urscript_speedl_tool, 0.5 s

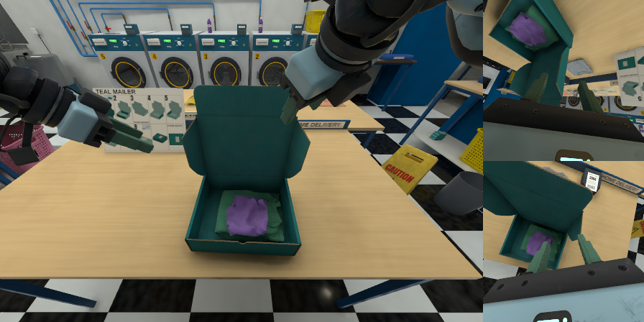R 110 129 285, -3 83 55, 86 -26 44, 54. L -222 202 293, 47 77 43, -67 0 74, 59. Base. Head 0 42. Camera 515, 0 67 74, 100 0 0

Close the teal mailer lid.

speedl(in_tool([0.059, -0.011, -0.026, 0.06, -0.10, -0.67]), a=5) # right
rq_move(131) # right
speedl(in_tool([-0.018, 0.049, 0.020, 0.39, -0.09, 0.40]), a=5) # left
rq_move(124) # left
set_base([0.000, 0.000, 0.000])
set_head([0.00, 0.00])
